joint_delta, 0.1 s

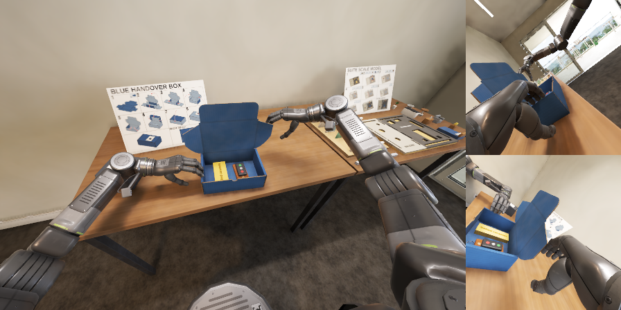R joints 64 51 -36 61 116 -73 -65, 600 -334 952, 22 40 -89, 43 78 46, 62, tips 15 9 125, 21 85 125, 4 85 125, -12 86 122, -28 88 109. L joints 53 29 -47 76 122 -68 -77, 500 29 862, -5 -62 -78, 8 78 -62, 65, tips 15 -8 124, 21 -88 125, 4 -88 125, -12 -85 121, -27 -85 110. Torso joints 239. Base. Head -14 39. Camera 119 -23 1332, 70 -19 -69, -24 -97 2

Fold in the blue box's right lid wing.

R502499500499499499500501t500500500i500500500m500500500r500500500l501500500 L500501492497489500504484t500500500i500514500m500513499r500500500l499497499 B500500500
